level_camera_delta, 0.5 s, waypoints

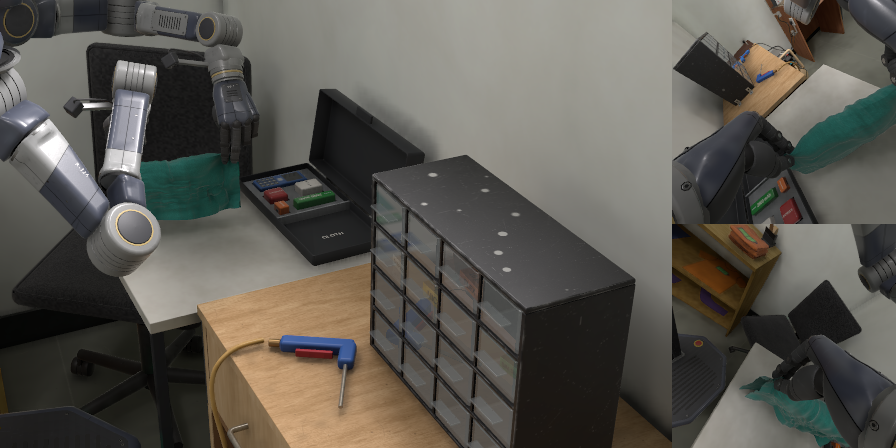R -397 872 1825, 0 100 0, -39 0 92, 0, tips 14 38 125, 24 49 125, 6 50 126, -10 43 56, -22 41 51. L -203 872 1879, 0 100 0, -29 0 96, 0, tips 15 -37 125, 24 -48 125, 7 -49 126, -10 -43 56, -22 -42 51. Base. Camera 996, 0 48 88, 100 0 0

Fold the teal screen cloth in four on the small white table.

R510507489t502513496i498495498m499495497r500500500l500500500 L510508489t501487496i498505498m499506497r500500500l500500500 B500500500
